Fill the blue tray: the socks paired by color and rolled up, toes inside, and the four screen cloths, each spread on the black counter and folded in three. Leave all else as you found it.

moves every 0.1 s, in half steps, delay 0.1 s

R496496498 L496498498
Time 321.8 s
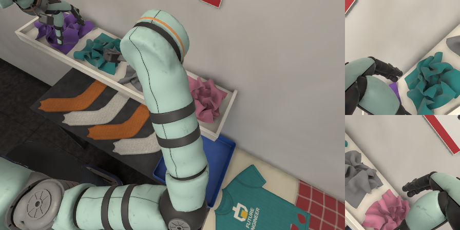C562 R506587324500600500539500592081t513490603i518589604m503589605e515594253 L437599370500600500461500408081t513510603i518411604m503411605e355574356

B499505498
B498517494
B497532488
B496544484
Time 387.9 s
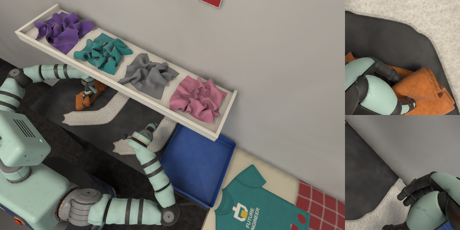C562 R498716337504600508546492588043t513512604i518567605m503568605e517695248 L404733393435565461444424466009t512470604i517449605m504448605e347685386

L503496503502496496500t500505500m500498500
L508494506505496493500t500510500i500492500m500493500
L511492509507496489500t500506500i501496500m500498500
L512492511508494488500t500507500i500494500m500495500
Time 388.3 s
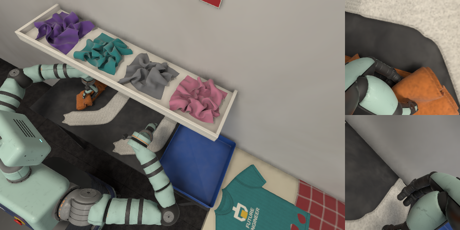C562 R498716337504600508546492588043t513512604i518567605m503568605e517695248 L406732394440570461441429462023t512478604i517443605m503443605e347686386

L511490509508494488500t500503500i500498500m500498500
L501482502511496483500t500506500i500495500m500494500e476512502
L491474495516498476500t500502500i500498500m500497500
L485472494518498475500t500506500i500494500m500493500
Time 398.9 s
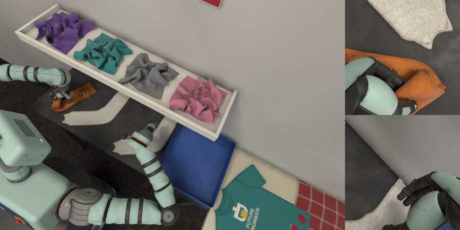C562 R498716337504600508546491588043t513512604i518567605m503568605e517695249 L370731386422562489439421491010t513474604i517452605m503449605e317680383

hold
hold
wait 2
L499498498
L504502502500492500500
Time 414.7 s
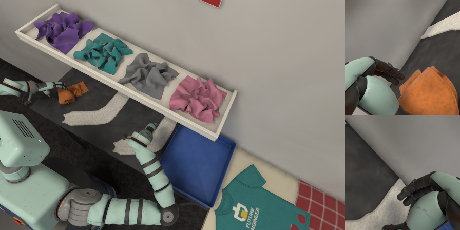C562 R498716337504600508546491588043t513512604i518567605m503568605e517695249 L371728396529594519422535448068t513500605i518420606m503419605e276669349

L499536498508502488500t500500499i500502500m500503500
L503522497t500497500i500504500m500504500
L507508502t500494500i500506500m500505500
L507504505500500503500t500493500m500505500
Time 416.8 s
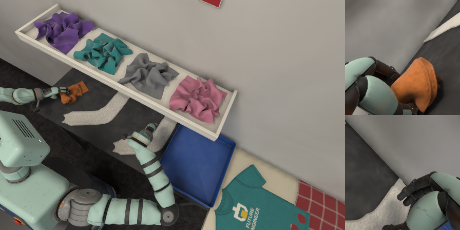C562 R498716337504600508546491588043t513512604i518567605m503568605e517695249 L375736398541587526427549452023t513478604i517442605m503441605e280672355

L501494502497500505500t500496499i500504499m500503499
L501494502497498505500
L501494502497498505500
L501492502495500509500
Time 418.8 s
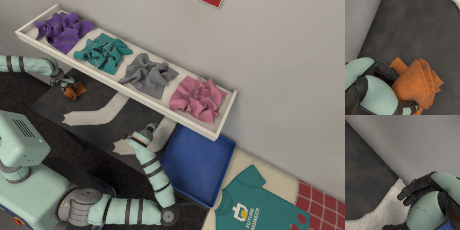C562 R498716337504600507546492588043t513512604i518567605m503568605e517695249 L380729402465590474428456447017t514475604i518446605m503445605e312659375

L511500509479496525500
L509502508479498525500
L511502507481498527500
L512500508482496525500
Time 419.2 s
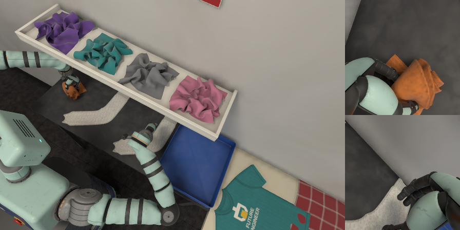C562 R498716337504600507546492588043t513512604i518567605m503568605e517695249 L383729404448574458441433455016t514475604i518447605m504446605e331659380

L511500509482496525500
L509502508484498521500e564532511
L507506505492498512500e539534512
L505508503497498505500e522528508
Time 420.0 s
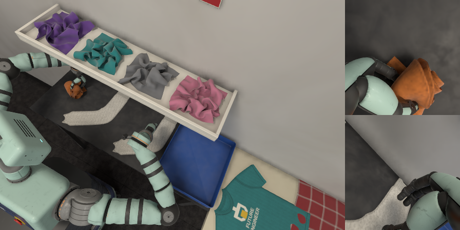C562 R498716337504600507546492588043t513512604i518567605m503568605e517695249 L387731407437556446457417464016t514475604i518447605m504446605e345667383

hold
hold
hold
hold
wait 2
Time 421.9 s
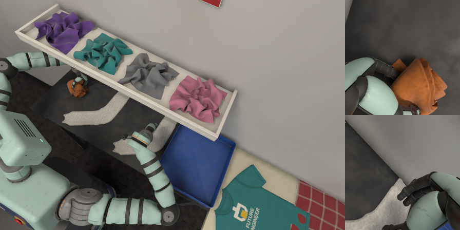C562 R498716337504600508546492588043t513512604i518567605m503568605e517695249 L390731410443566451449425458029t512482604i518440605m504440605e342667383

L511494509508500491500t500505500i500496500m500495500
L511496509508500491500t500502500m500498500
L509496508508500491500t500502500i500497500m500497500
L508492506508500491500t500502500i500497500
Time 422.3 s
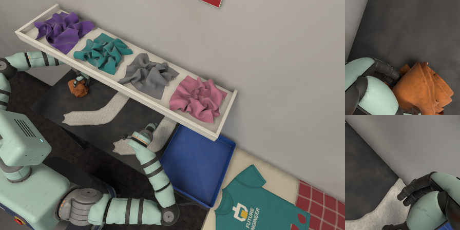C562 R498716337504600508546492588043t513512604i518567605m503568605e517695249 L393731413448573455444431453038t512486604i518436605m504435605e341667383

L504478502513502484500t500503500i500497500m500497500
L499462496518504477500
L495452494521506475500t500503500i500497500m500497500
L495452494522506474500t500503500
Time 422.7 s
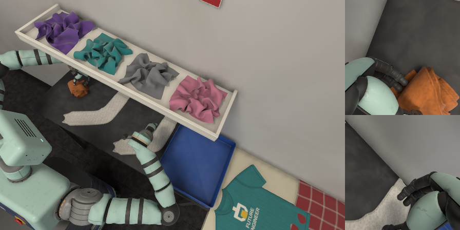C562 R498716337504600508546492588043t513512604i518567605m503568605e517695248 L394725413458585466434447447043t512488604i518433605m504432605e331663381

L495454494521506472500t500504500i500497500m500497500
L495458494518506475500
L496472495511504485500
hold
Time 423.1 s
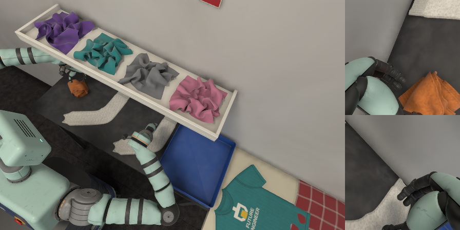C562 R498716337504600508546492588043t513512604i518567605m503568605e517695249 L393717413472594479424465444049t512492604i518430605m504430605e321661379

hold
hold
hold
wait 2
R507500505i500499500m500499500 L513496468502506493500t501498500i500501500m500501500
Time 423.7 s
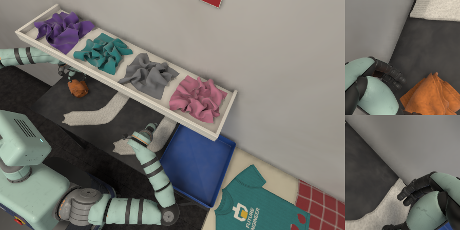C562 R498716337504600508546492588043t513512604i518567605m503568605e517695249 L393717413473594480424466444050t512492604i518430605m504430605e320661378

R515504511498500501500t500501500i500498500m500498500 L525496437507512486500t501496500i500503500m500503500e486492493
R517506514t500505500i500497500m500499500 L529496426508516485500t501495500m500501500
R517506514t500502500i500498500m500498500 L529496426508516485500t500494500i500504500m500501500
R517506514497500500500t500504500i500498500m500499500 L529498429507516484500t500499500i500501500
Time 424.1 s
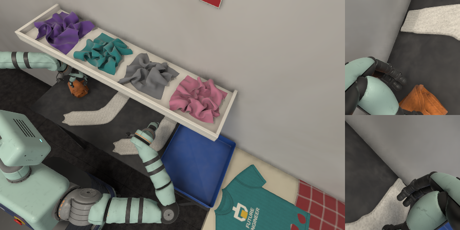C562 R501717340503600507546493588039t513514604i518565605m503566605e517698251 L399717400480597487417476450044t513489604i518433605m504431605e317659377

R516506516t500507500i500495500m500497500 L529496429507516484500t500497500i500503500m500502500
R516504516498500501500t499500500i500499500m500500501 L529496429506516485500t500499500
R517504514m500499500 L529498429507516486500t500499500i500501500m500501500
R517506514t500497500 L536500434505514488500t500495500i500503500m500502500
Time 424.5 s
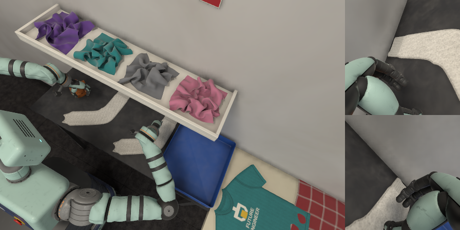C562 R505719344502600505546495588033t513518604i518562605m504565605e517700254 L406717385490599495409489460039t513486604i518435605m504433605e316659377

R517506517 L542504438501512492500t500501500i500499500m500501500
R518504519500500500500 L545506441500512494500t500497500i500502500e550494510
R517504517 L546506443500512494500t500501500i500500501m500503500e552492509
R517504514499500498500 L545506441500510494500
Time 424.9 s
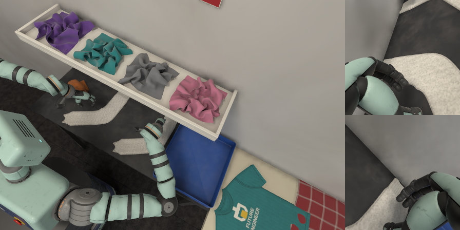C562 R509721347502600504546495589036t513515604i518564605m504564605e517702257 L415718373495600498406494468037t513485604i518436605m504434605e323658378

R517504517499500498500 L542504441502510493500m500502500
R517504517 L543504443502512493500
R516504516500500500500 L542506447500512494500i500500499
R509502508 L524502467
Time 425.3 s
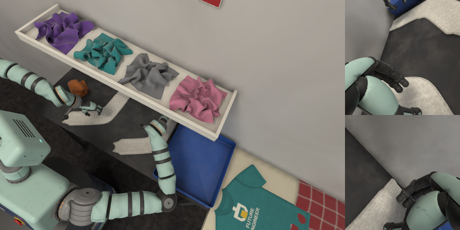C562 R514723352502600503546496589036t513515604i518564605m504564605e516705261 L427720360499600500403499477036t513485604i518436606m504436605e338657380

R501498502 L505498488500502497500
hold
hold
hold
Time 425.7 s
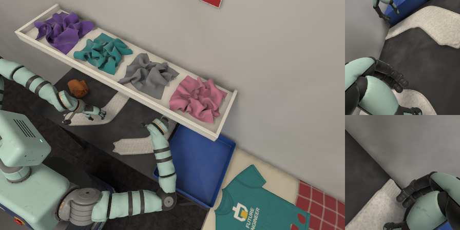C562 R515723352502600503546497589036t513515604i518564605m504564605e516705261 L429720357500600500402500479036t513485604i518436605m504436605e339657380

hold
R497496500
hold
R497496500
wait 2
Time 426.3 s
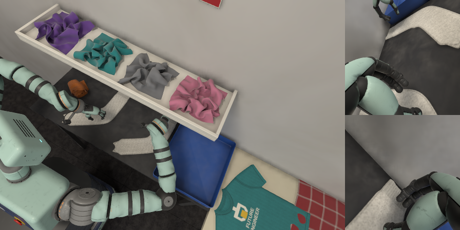C562 R514723353502600503546496589036t513515604i518564605m504564605e516705261 L429721357500600500402500479036t513485604i518436605m504436605e339657380

R506500508 L519504476500502500500
R513504515498500501500 L540510454500506500500
R517508517 L549512446500508500500
R518508519498500501500 L549510446500506500500
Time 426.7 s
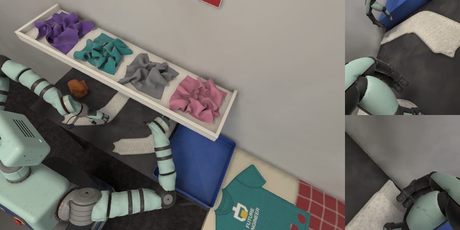C562 R517725355501600502546498589036t513515604i518564605m504564605e516706263 L435722351500600500402500481036t513485604i518436605m504436605e346657379

R515508518 L549510446500506497500
R514506517499500498500 L547510447500508497500
R515506518497500500500 L546510446499508498500
R515508518 L547512447499506498500e566508476
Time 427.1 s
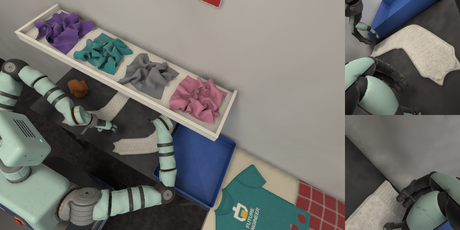C562 R521727359500600500546499589036t513515604i518564605m504564605e515708267 L446725339500600500401500487036t513485604i518436605m504436605e362659376

R514512520 L545518454502504499500
R514518520 L543524461502502499500
R514520520 L541524465500502497500
R511518519 L538524468499502498500
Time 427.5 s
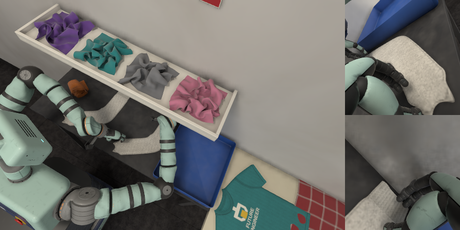C562 R525732364500600500546500589036t513515604i518564605m504564605e513711273 L458731328500600500401500489036t513485604i518436605m504436605e379662369

R505510512 L523514481
R500500503
hold
hold
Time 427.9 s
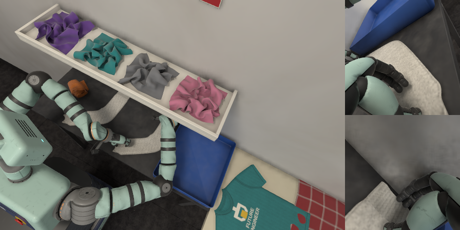C562 R526734366500600500546500589036t513515604i518564605m504564605e513712274 L461733326500600500400500490036t513485604i518436605m504436605e383664368

hold
L499498498
R499500498 L499502498
R497506500 L497506500
R496508498 L497508500
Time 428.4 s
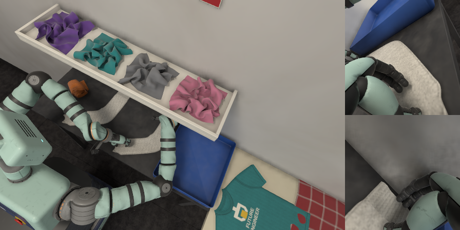C562 R526734366500600500546500589036t513515604i518564605m504564605e513712274 L461734326500600500400500490036t513485604i518436605m504436605e383664368

R496510498 L497510500
R499512498 L499512498
R499514498 L499512498
R499510498t500501500i500499500 L500508500
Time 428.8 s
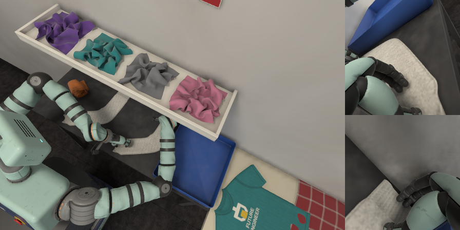C562 R526737366500600500546500589036t513515604i518564605m504564605e512713274 L461737326500600500401500490036t513485604i518436605m504436605e384667368

R496504498t500506500i500496500m500499500 L502504499t500494500i500503500m500502500
Rt501513498i500492498m500496499 Lt501487498i500508499m500504499
R497500497t501519495i500487497m500493498 L503498500t501480496i500512498m500506499
R499500496t501517495i500488497m500493498 L504498499t501482495i500512497m500507498
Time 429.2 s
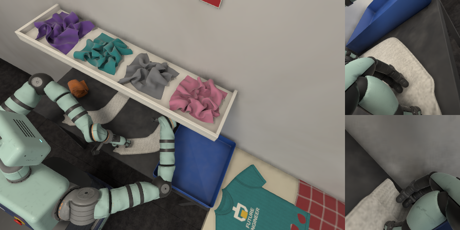C562 R526738366501600500546500589029t513520604i518560605m504563605e512714273 L461738326500600500401500490030t513481604i518439605m504438605e384668368

R498500494t501512496m500494499 L504498499t501487496i500509498m500507499
Ri499495499m500495500 Li500506499m500506499
R499500496t500504500i499496500m500496500 L503496497t500496499i499505500
R499500496t498488505i500507503m500502502 L504496499t500496499i499505499m500504500
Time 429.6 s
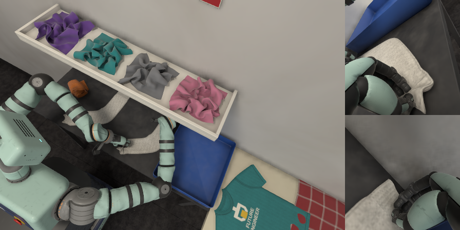C562 R525738365501600500546500589002t514537599i517548602m504555603e512714273 L462738326500600500400500490003t514464600i518450603m504447603e384668368

R499498496t498491505i501503503m500499502 L504498499t500495499i499505499m500503500
R499498496t499494504i501502502m500498502 Lt500494498i500506498m500504500
R498500494t500501502i500498501 L503498500t501493498i500507498
Rt500504501i500496500m500495500 Lm500503500
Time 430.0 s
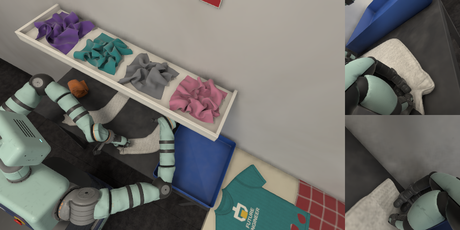C562 R525738365500600500546500589011t513529604i518551605m504553605e513714272 L463738326500600500400500490000t514463601i517451603m504450603e385668368

Rt500504500i500495500m500495500 L502498499t501492498i500508498m500503500
Rt500505500i500495500m500495500 Lt501492497
Rt500506500i500495500m500495500 Lt501491497i500509497m500503499
Ri500495500m500495500 Lt501490496i499510497m500504499
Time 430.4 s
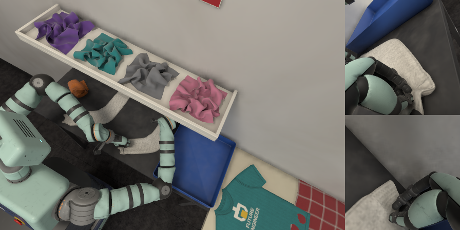C562 R525738364500600500546500589002t513533605i518546606m504548606e513714272 L463738326500600500401500490000t514463601i518451604m504452604e385668367

Rt500507499i500494499m500494499
R499494498t500507499i500494498m500494499 L500492500
R495480497504500499500i500494498m500494499 L500478500t501489496i500510496m500503499
R492468496506500498500m500494500 L498466501i500511496m500503499
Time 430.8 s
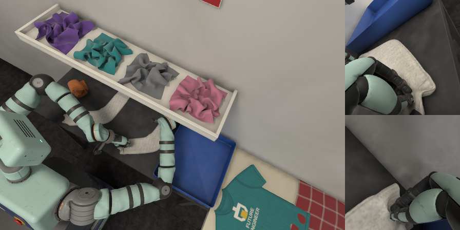C562 R525737364500600501546499589000t512536606i518542605m503544606e513713271 L463737326500600499400500490000t513463602i517452605m503454604e384667367

R491462495506500498500t501508498i499499500m500498499 L496460501
R485456497507500496500t502515495i498493497m500497498e498494504 L488456502t501488495m500504499
R472448500509500495500t503522491i498488495m501495496 L475450505
R463444502509500495500t504524490i498485493m501493496 L465444506
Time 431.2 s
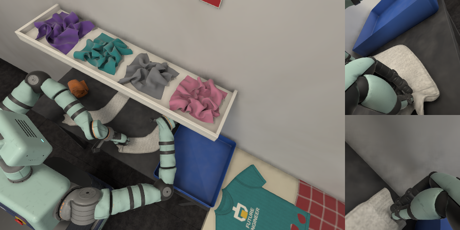C562 R523729364503600506546493588000t511538605i518543606m503542606e514711271 L462728327500600500401500490000t513463602i517453605m503454604e380660368

R461442504509500495500t501501500i499499500m500500499 L462442508i500511495m501504498
R461440504509500495500t501496500 L462442508
R461442504509500495500 L464442507i499511496
R469452503507500496500t502497500m500499500 L470452504t502487494
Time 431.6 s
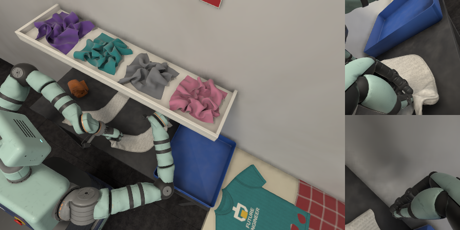C562 R515716365507599513546485588000t511539604i518543606m503543605e514706272 L454716329501600500400501490000t513463603i519454604m504454604e371652369

R483474501t503509496i499492497m501495498 L483476501
Rt503512495i499490496m501494498 Lm500504498
Rt503511496i499492497m501495498 L500498500
Rt503508497i499495498m500496498
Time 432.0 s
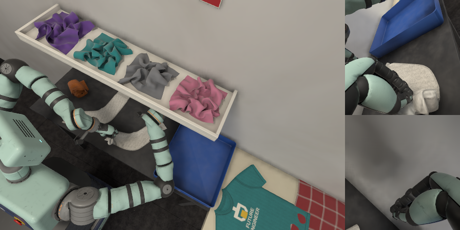C562 R512712366508598516546483587000t511539604i518541605m504542605e514705273 L451712329500600500400500490000t513461602i517456604m504454604e369650369

Rt502502500i499499500m500498499
hold
Rt503503499i500498499
Rt503504499
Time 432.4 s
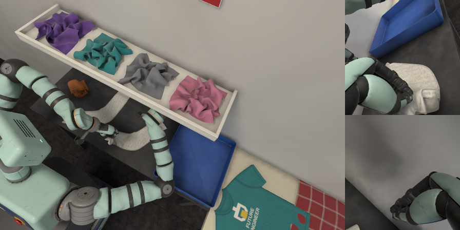C562 R512712366508598515546483587000t511539604i518541605m503543606e514705273 L452712329500600500401500490000t513461602i517455605m504455604e369650369

Rt503506498i499495498m500497498
Rt503508497i499494498m500496498
Rt503509497
Rt503507497
Rt502500500i499499499m501498499
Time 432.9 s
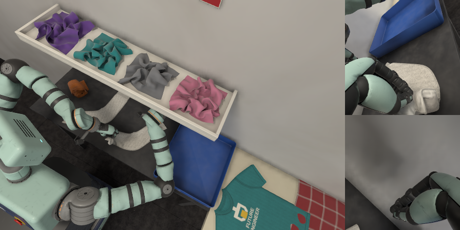C562 R512712366508598515546483587000t511540604i518541605m503542606e514705273 L452712330500600500400500490000t513461602i517455605m504455604e369650369

Rt502498501i499501501m501499500
Rt502500500i499500500m501499499
Rt503504499i500498499m500497499
Rt503508497i499494498m500496498
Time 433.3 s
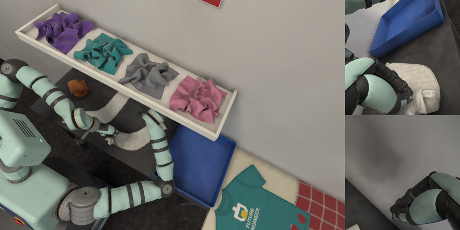C562 R512712366508598515546483587000t511538604i518541605m503543606e514705273 L452712330500600500400500490000t513461602i517455605m504455604e369650369

Rt503509497m500496498
Rt503508497
Rt503504499i500496499m501497499
Rt503502499i500498499m501498498
hold
Rt503503499m500498498
